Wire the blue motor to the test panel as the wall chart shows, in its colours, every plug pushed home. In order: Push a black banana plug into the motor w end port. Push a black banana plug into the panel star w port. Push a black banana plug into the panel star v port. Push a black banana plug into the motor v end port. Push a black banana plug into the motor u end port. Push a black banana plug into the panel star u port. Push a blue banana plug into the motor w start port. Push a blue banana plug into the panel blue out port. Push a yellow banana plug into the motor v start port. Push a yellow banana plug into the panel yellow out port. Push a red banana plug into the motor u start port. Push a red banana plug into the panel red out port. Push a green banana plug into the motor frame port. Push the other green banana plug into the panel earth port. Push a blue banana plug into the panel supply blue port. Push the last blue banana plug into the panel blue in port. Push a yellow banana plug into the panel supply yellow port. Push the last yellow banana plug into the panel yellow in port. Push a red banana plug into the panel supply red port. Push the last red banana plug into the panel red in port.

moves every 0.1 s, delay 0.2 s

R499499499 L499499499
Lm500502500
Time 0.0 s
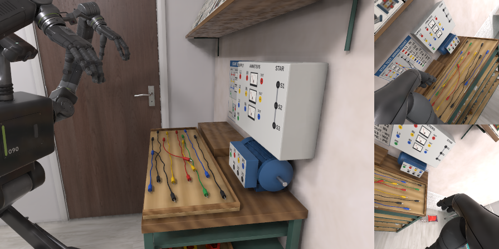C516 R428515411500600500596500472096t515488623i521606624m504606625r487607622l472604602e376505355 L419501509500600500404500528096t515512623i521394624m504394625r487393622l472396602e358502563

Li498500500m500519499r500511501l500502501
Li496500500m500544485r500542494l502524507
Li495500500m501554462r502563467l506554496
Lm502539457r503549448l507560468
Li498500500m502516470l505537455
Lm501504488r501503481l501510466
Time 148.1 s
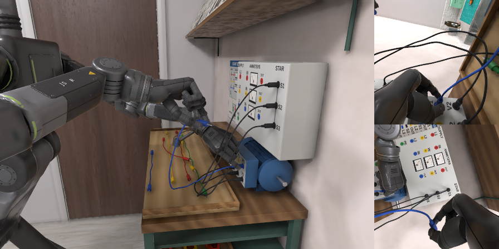C516 R507537379564574477567463565002t516534624i516556626m507545563r490543556l478542551e432524302 L536582413568572489488525596004t515466624i516440626m506455563r490457556l478458551e441550491

R499501540499490514500 L461489502502497498500i499497500m500501505r500501504l501503505
R506502539500486510500 L455489504504493496500m500503505r501503504l500501504
R512503537501483505500 L452487511506489494500m500501504r501502504l500500503
R517504535502482501500 L453483519507486492500m500501504
R521505533502481497500 L460481530508483491500r500500502
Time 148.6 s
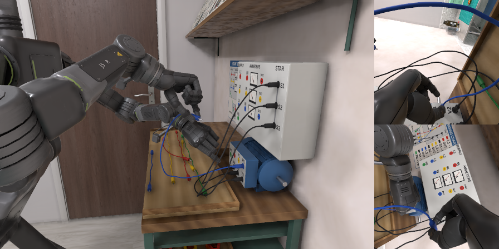C516 R506539398550585486559478578002t516534624i516556626m507545563r490543556l478542551e445523314 L517576415572569498482521596009t515470624i515435626m506458570r490461563l478460557e431561499

R525506531502481495500 L469481538509482490500m500499502r499499502l501501502
R528507527501481493500 L483482545509483490500
R531507524501482492500 L495484548509483491500
R534507520500482492500 L508486549509483491500m500499501
R535507517500482492500 L518488547509483491500
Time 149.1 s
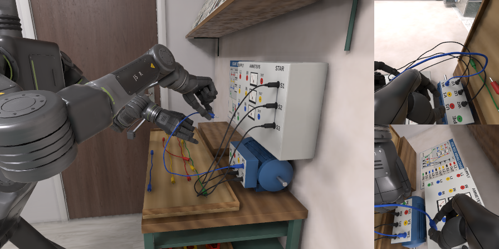C516 R520542413558581505529474592002t516534624i516556626m507545563r490543556l478542551e451526322 L504567435578555529458513590009t515470624i515435626m506457573r490460566l479461560e419569505

R535505513500481492500 L528491543510483490500
R534505510499482493500 L536494539510483490500
R530503507499485495500 L541497532509484490500
R526503505499488496500 L544499526509483490500
R521501504499492497500 L541501517509484491500
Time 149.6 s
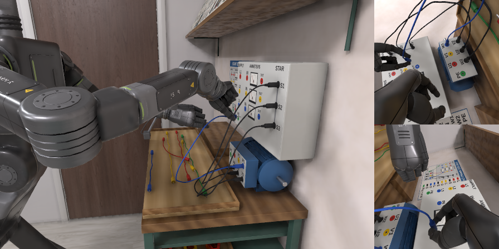C516 R537545421562575523497473596002t516534624i516556626m507545563r490543556l478542551e457526332 L519563457573536558435509576009t515470624i515435626m506456574r490460566l479461560e421568504

R518501503 L536503510508485491500
R513499502 L526502505506488492500e516492475
R509498501 L516501502505492495500
R504498501 L507500500503496497500
hold
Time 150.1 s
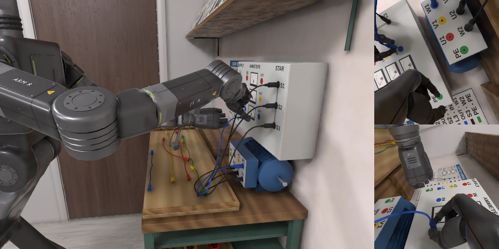C516 R546546422562574527490474596002t516534624i516556626m507545563r490543556l478542551e460527340 L535563463560518578420510560009t515470624i515435626m506456574r490460566l479461560e429565492

hold
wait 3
R499499501
R500499501500499499500
R502498502 L499498501
R504498502500499498500
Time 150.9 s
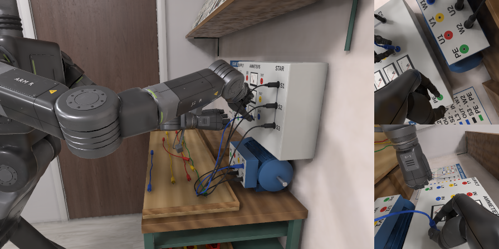C516 R547546422563573527489474596002t516534624i516556626m507545563r490543556l478542551e460527341 L535563463560517578420510559009t515470624i515435626m506456574r490460566l479461560e429565491

R505498502
R505499501
R505499501
R504498501
R504498501t500510497
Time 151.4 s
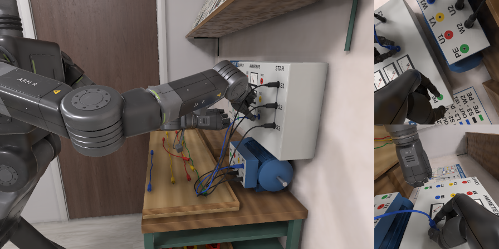C516 R550546423563572527488474596002t516534624i516556626m507545563r490543556l478542551e461527344 L535563463560517578420510559009t515470624i515435626m506456574r490460566l479461560e429565491

hold
R503499500
hold
hold
hold
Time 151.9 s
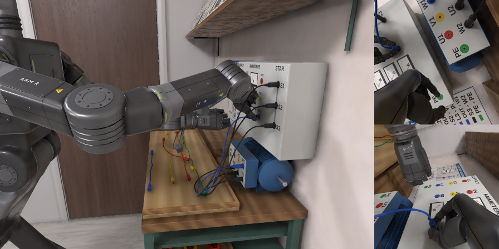C516 R551546423563572527488474596002t516534624i516556626m507545563r490543556l478542551e462527346 L535563463560517578420510559009t515470624i515435626m506456574r490460566l479461560e429565491

hold
R499499501t500505499i501494498
R498499501t499500500i500499500
R495499499t500499500i500501500e499498494
R493499498500501499500t500499500i500502500e497499490
R493498498t501499500i500502500
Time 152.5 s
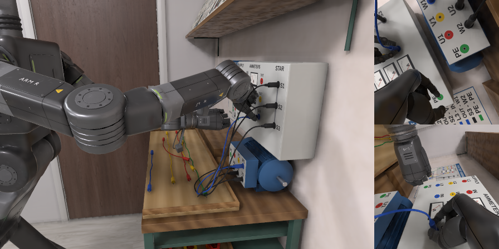C516 R551546423563572527488474596004t516532624i516557626m507545563r490543556l478542551e462527344 L535563463560517578420510559009t515470624i515435626m506456574r490460566l479461560e429565491

Rt501498500i500502500
hold
Rt499503500i500496499m499499511r500498510l501497509
Rt498505500i500494499
Ri500494500
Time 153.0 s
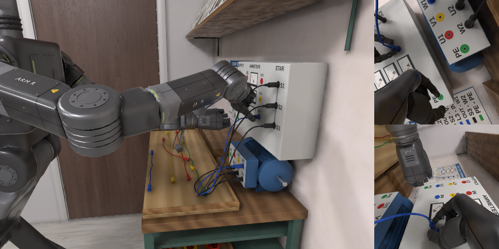C516 R549546422564572527489474596007t517530624i516560626m507545563r490542556l478541551e461527342 L535563463560517578420510559009t515470624i515435626m506456574r490460566l479461560e429565491

Rt500506498i501494498
Rt502520493i504480491m500500498r500500498l500501498
Rt504533484i507468481m501500497r500500497l501500497
R499499501t505536482i506465478m501500497r500500497l501500497
R501499500t505536482i505465478m500500497r500500497l501501497
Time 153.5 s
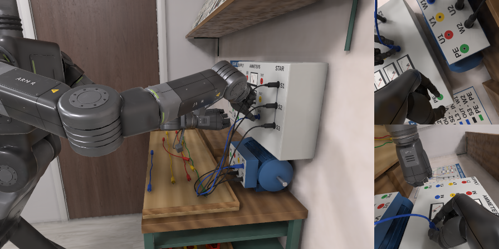C516 R549546422564572527489474596001t516534624i519556626m506544573r490541564l479539558e461527342 L535563463560517578420510559009t515470624i515435626m506456574r490460566l479461560e429565491

R505498499m500500497r500500497l501500497
R509498498m500500497r500500497l500500498
R511499497m500500497r500501497l500500498
R513500496
R514500496m500500497r500501497l500501498
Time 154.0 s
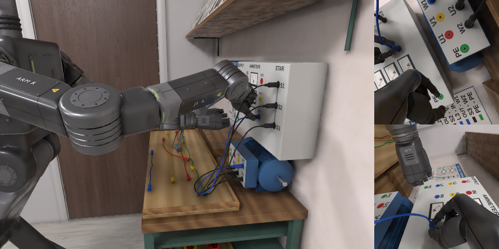C516 R550545422564572527488474596000t517534624i517555625m506544568r490541560l479539554e462527345 L535563463560517578420510559009t515470624i515435626m506456574r490460566l479461560e429565491

R512500496
R510500497m500500497r500501498l500501499
R504501499
R499502500
R499502500m500501499r499501499l500501499
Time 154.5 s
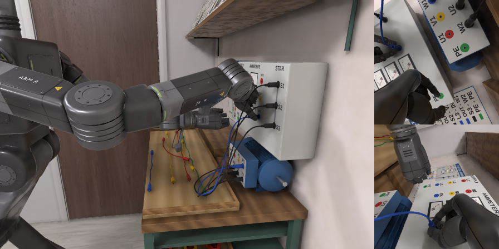C516 R551545422563572528488474596000t519534624i517555625m506544564r490542556l479541552e462526346 L534563463560517578420511559009t515470624i515435626m506456574r490460566l479461560e429565491

hold
hold
hold
R501500500t501519493i503481492 L494499500499498501500t500501501i500499500
R500500500500500500500t501500500i500500501 L487499500497497503500
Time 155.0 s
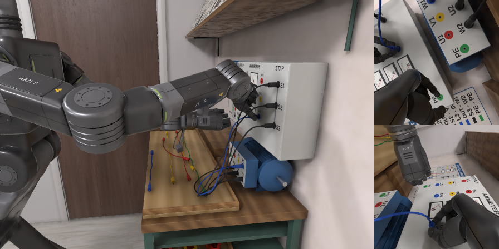C516 R551545423564572527488474596001t517534624i517555625m506545562r490543556l478542551e462527345 L535563463560517578420510559009t515470624i515435626m506456574r490460566l479461560e429565491

R499499500t500499500i499501500 L477498500495495505500
R497497501t499499500i498501499 L468498503494493507500
R493492499t499498500i499501499 L460499506493492508500
R487488498501501501500t500501499i500499499 L453499512493492509500
R481488497504504505500t500496500i499506500m500500502r500499502l500499501 L449500520494492510500
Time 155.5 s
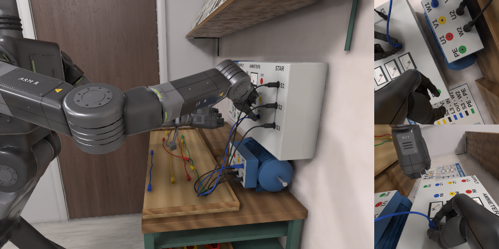C516 R551545422564572527488474596005t517532624i517558625m506545562r490543556l478542551e462526344 L525563463552527581415508552011t515471625i515435626m506456574r490460566l479461560e425569490

R476491497506507508500t499494500i499509500m500497504e492496478 L449501527495492510500e480511515
R472495499509509510500m500499507r500498506l500499504e489497474 L452503534495492511500
R468498500511510511500t498497500i499505500m500498505r500499504 L457504540494491511500
R463501502513510511500m500500507l501499506 L462506545494491510500
R459501503514510511500r501498503 L465507549495490510500
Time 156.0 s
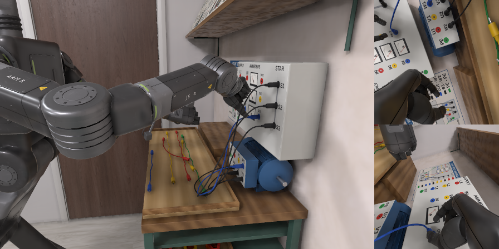C516 R540541421559576528501464593013t516526624i516566625m507543568r490541560l478540553e457525332 L501565475536543583409498541011t515471625i515435626m506456574r490460566l479461560e414575498

R456501506514510512500r501498503l501499504 L469507551495490509500
R454502508513509513500r500499503 L473508553495489507500
R455503512513508514500t500501500 L477509555494488505500
R457503514512507515500r500501501 L479510556494488503500
R459504517511507516500r500501501 L482512556495488501500
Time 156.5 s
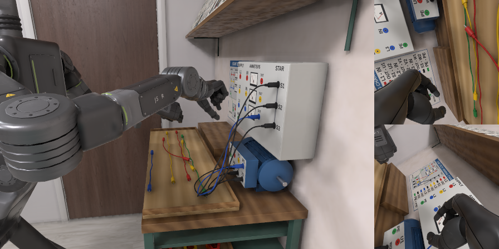C516 R519542423548580537526447581015t515526624i515568625m507543573r490539564l479539559e449530321 L484570500515555582404487525011t515471625i515435626m506456574r490460566l479461560e402577510

R459505519510506517500r500501501 L484513556495488498500
R460507522509506518500 L485515557495488495500
R462508524508505519500 L486517556495488493500
R464509526507505519500 L489520554495489493500
R466510527506505519500 L491521550495490492500e470495514
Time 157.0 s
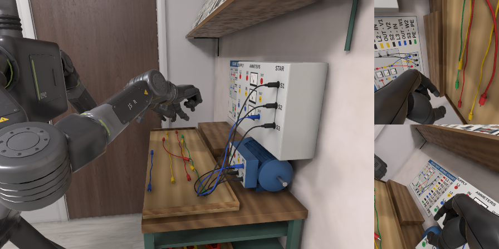C516 R498546432529584546550445567014t515527624i515568625m507543573r490540566l479539560e446541324 L475577528500563578401492506011t515471625i515435626m506456574r490460566l479461560e386576521

R468512529506505519500 L493522542495490492500
R470514530506505519500 L495522532494491493500
R472516531506505519500 L498521522494491494500
R474518531506506519500 L499518514495492496500
R477521530505506519500 L500511506497495498500
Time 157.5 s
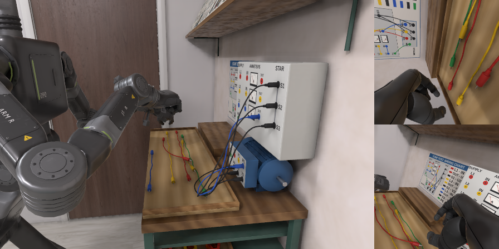C516 R481552447505584554571459557014t515527624i515568625m507543573r490540566l479539560e446554337 L471589549495571570401504489011t515471625i515435626m506456574r490460566l479461560e375576524

R479524530505506519500e492523530 L499505502
R483525527505506519500
R486525522506506518500
R491524514506506518500
R495522508505506517500
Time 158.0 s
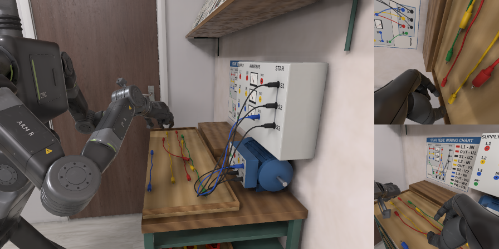C516 R469563462484577562587481546014t515527624i515568625m507543573r490540566l479539560e441565351 L470593552493574567402506483011t515471625i515435626m506456574r490460566l479461560e375576522

R498517504504506513500
R499512502503504509500
R499507500502502505500
L500499499
hold
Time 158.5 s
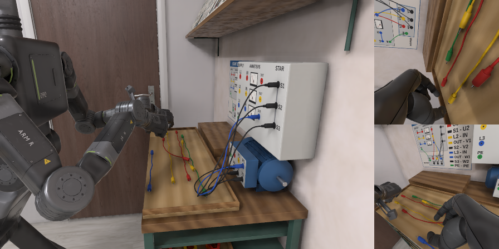C516 R467572467473567569593500537014t515527624i515568625m507543573r490540566l479539560e435571354 L470593552493574567402506483011t515471625i515435626m506456574r490460566l479461560e375576522

hold
hold
hold
R501499498 L501499498
R501499497
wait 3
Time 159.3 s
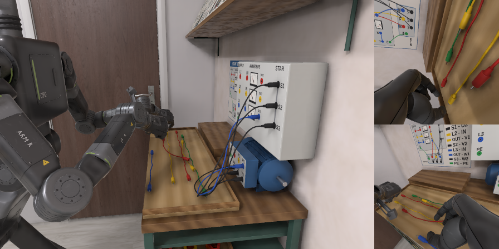C516 R467573466473567569593500537014t515527624i515568625m507543573r490540566l479539560e435571353 L471593551493574567402506483011t515471625i515435626m506456574r490460566l479461560e375577522

L500505498500502499500
L500512498500504499500
L499517499500505500500
L499517499500504500500
L499513499
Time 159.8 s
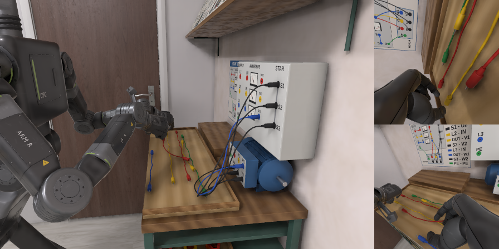C516 R467573466473567569593500537014t515527624i515568625m507543573r490540566l479539560e435571353 L471597551496574567401506487011t515471625i515435626m506456574r490460566l479461560e373577522

L500508499
L500504499
L500503500
Lt504501500
Lt504496500i500504500
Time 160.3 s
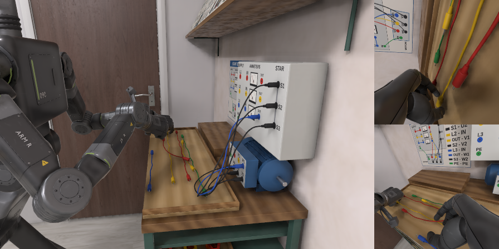C516 R467572466473567569593500537014t515527624i515568625m507543573r490540566l479539560e435571353 L471601551497574567401506489011t512471624i515435626m506456574r490460566l479461560e371577522

Lt503494500i500506500
Li500506500
Lt503493500i501507500
Lt503494500i501507500
Lt503494500i501508499
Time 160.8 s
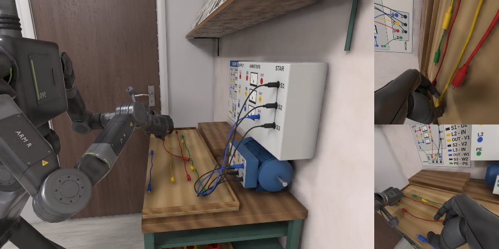C516 R467572466473567569593500537014t515527624i515568625m507543573r490540566l479539560e435571353 L471601551497574568401507489004t512467625i515440626m506456574r490460566l479461560e371577522

Lt503496499i501506498
Lt503492498i502510497m500500499r500500499l500500499
Lt503488496i502513495m500500497r500500497l500500497
Ll501500497
Lt503488496i502514495m500500497r500500497l501499497
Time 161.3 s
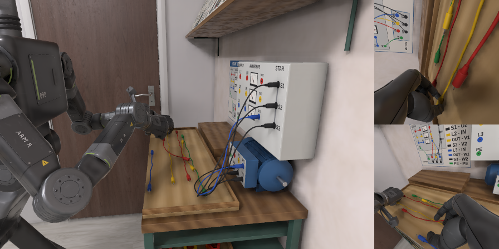C516 R467572466473567569593500537014t515527624i515568625m507543573r490540566l479539560e435571353 L471601551498574568401507489001t513465625i516442626m506456573r490460565l479461558e371577522

Lm500500497r500500497l501499497
L499501499
L499495498m500500497r500500497l500500498
L499487496
L500481494t502490497i502512496m500500497r500499497l500500498
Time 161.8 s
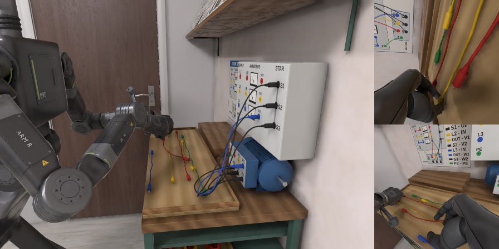C516 R467573466473567569593500537014t515527624i515568625m507543573r490540566l479539560e435571353 L471601551497574567401506489000t513465624i516442626m506456568r490460560l479460554e371577522

L501480494t502493498i502508498m500500497l500499498
L501487496i501507498m500500498r500498500l500499500
L500494498m500500501
Lr500499502l501500502
Lt501493498m500500502
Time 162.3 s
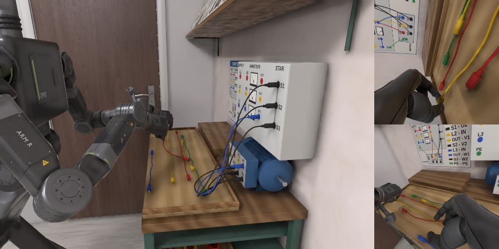C516 R467572466473567569593500537014t515527624i515568625m507543573r490540566l479539560e435571353 L471594549497574567401506489001t514466625i516443626m507456565r490458558l478459553e373576523

hold
L500496498501501500500t501491498i502508498
L500491498503503499500
L500482498507505498500i501509498m500500499
L499473497511507497500i501509497r500500499
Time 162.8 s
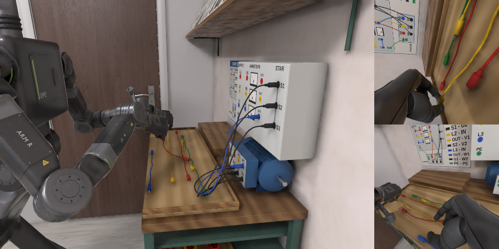C516 R467573466473567569593500537014t515527624i515568625m507543573r490540566l479539560e435571353 L471593549499573568401507491001t514465625i517442627m507456567r490458560l479459554e373576523

L500463497513509497500l500500499
L501455497514510496500
L503448498514510496500
L504444498514510496500
L506441498515511496500e505477526
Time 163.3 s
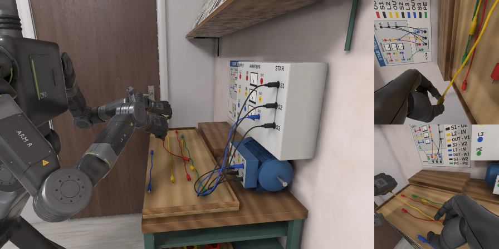C516 R467573466473567569593500537014t515527624i515568625m507543573r490540566l479539560e435571353 L472574549514556581401513508001t514466625i517443626m507456566r490458559l479459553e370571530

L507440497515511496500e506475527
L508441496514510496500e508474525
L509442494514510496500
L510442492514510496500
L510442488514511496500
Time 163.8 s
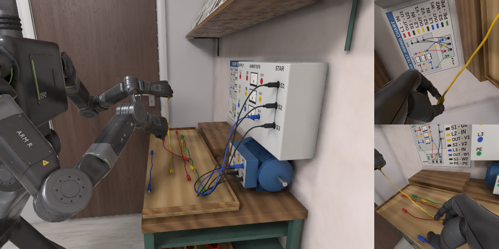C516 R467572466473567569593500537014t515527624i515568625m507543573r490540566l479539560e435571353 L477544548532533589405514529001t514466625i517443626m507456566r490458559l479459553e374559542

L510444484514511496500t501490497i501510497
L511446480515510495500t501488496i501511496m500500498r500499499l500500499
L512448475515510495500t501487496i501512496r499499498l500499499
L512452469514511496500t502486495i502514495m500499498l500499498
L512456463514511496500t502485495i503515495m500499498r500500498
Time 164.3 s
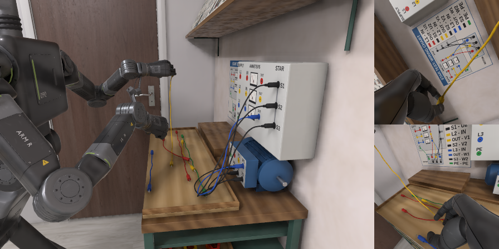C516 R467573466473567569593500537014t515527624i515568625m507543573r490540566l479539560e435571353 L483516540549508587413511548001t513465625i516443626m507456565r490457558l478459552e383548549

L511461457514511496500t502484495
L510467453514510496500
L509473450513509496500t502485495
R501499499 L508479451510508497500i501516494
R503499500 L506485456507506498500
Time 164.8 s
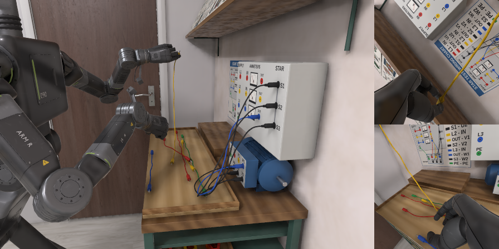C516 R467573466473567569593500537014t515527624i515568625m507543573r490540566l479539560e435571353 L489497518563485576423503564001t513464624i517443627m507455563r490458556l478458551e400544547

R509500502 L505487463t503487496i502514495
R517503505 L503486470t503491498i502510497
R525506507 L502480478t502492498i501508497m500501501r500500501l500500501
R531510509 L501471487m500501502
R533512511 L500463494r500500502l501501502
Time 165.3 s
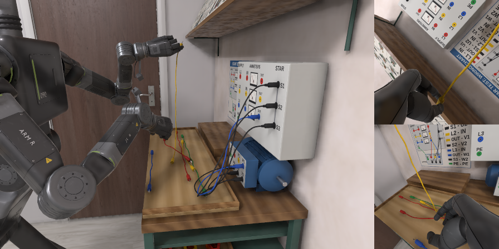C516 R473574468472567569593500537014t515527624i515568625m507543573r490540566l479539560e438569356 L492489501567480572427500568001t513465625i516443626m507455563r490458556l478458551e417544537

R533514513 L499459497m500500502
R531515515 L498460498
R529517517e511491521 L498463499
R524517518e510492522 L498468499
R517516519 L498471498
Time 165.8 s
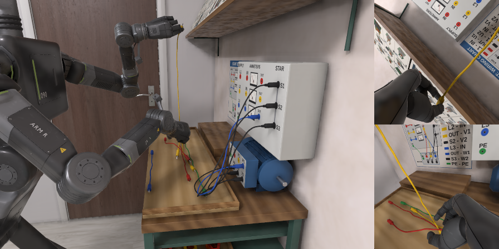C516 R490582476472567569593500537014t515527624i515568625m507543573r490540566l479539560e443565365 L493471500567480572427500568001t513465625i516443626m507456566r490458558l479459553e429531533

R510514517 L498476498
R504508513 L499481498
R500504507 L499489499
R499501502 L498494498501500499500
hold
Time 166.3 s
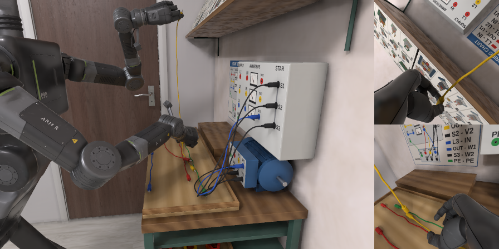C516 R495588484472567569593500537014t515527624i515568625m507543573r490540566l479539560e445563374 L493461500567480572427500568001t513465625i516443626m507456566r490458558l479459553e434523531

hold
L499499499
hold
hold
R498498499
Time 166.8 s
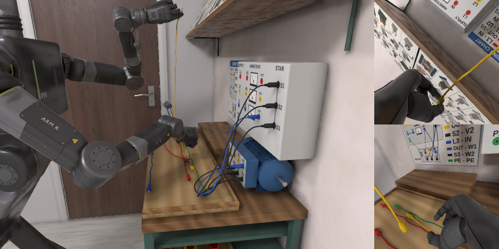C516 R495588484473567569593500537014t515527624i515568625m507543573r490540566l479539560e445563374 L492460500567479572427500568001t513465625i516443626m507456566r490458558l479459553e433524531

hold
hold
hold
hold
hold
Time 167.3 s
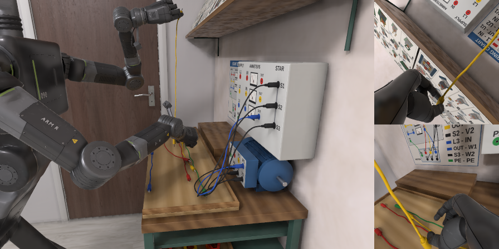C516 R495588484473567569593500537014t515527624i515568625m507543573r490540566l479539560e445564374 L492460500567479572427500568001t513465625i516443626m507456566r490458558l479459553e433524531

hold
hold
hold
hold
hold
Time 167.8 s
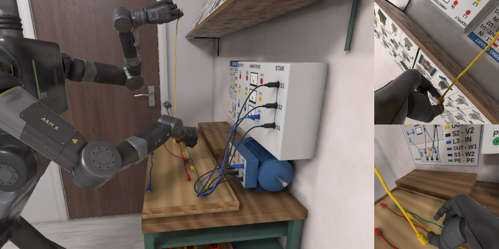C516 R495588484473567569593500537014t515527624i515568625m507543573r490540566l479539560e445564374 L492460500567479572427500568001t513465625i516443626m507456566r490458558l479459553e433524531

hold
hold
hold
hold
hold
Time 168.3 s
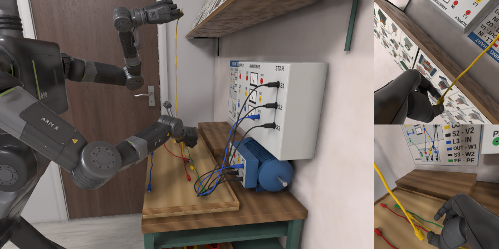C516 R495588484473567569593500537014t515527624i515568625m507543573r490540566l479539560e445564374 L492460500567479572427500568001t513465625i516443626m507456566r490458558l479459553e433524531

hold
hold
hold
hold
hold
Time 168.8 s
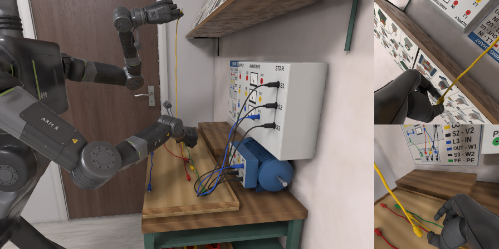C516 R495588484473567569593500537014t515527624i515568625m507543573r490540566l479539560e445564374 L492460500567479572427500568001t513465625i516443626m507456566r490458558l479459553e433524531

hold
hold
hold
hold
hold
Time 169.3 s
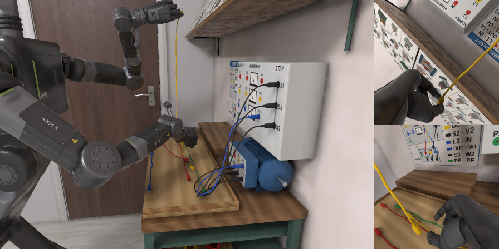C516 R495588484473567569593500537014t515527624i515568625m507543573r490540566l479539560e445564374 L492460500567479572427500568001t513465625i516443626m507456566r490458558l479459553e433524531

hold
hold
hold
hold
hold
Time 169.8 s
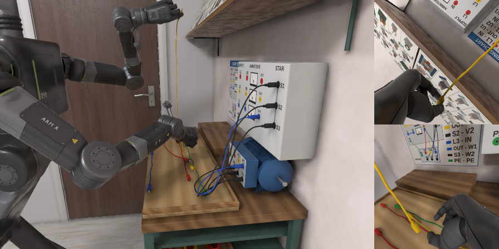C516 R495588484473567569593500537014t515527624i515568625m507543573r490540566l479539560e445564374 L492460500567479572427500568001t513465625i516443626m507456566r490458558l479459553e433524531

hold
hold
hold
hold
hold
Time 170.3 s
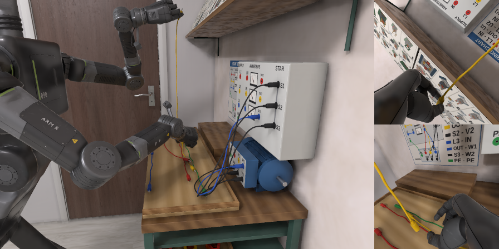C516 R495588484473567569593500537014t515527624i515568625m507543573r490540566l479539560e445564374 L492460500567479572427500568001t513465625i516443626m507456566r490458558l479459553e433524531

hold
hold
hold
hold
hold
